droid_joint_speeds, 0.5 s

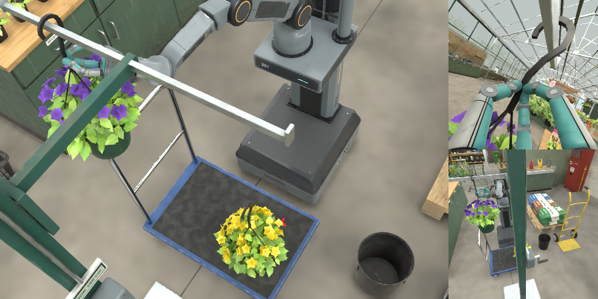R joints 8 45 52 66 -61 49, 820 -257 1473, 58 -69 43, -77 -64 1, 1, tips 0 -11 146, 4 5 142, -7 6 145. Torso joints 551. Camera 1294 699 2433, -39 -37 -84, -55 83 -12

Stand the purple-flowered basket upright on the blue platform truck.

[-0.01, -0.16, 0.12, 0.03, 0.01, -0.04, 0.79, -0.002, 0.002, -0.003, 0.006, -0.001, 0.005, 0.000, 0.000, 0.000, 0.000]
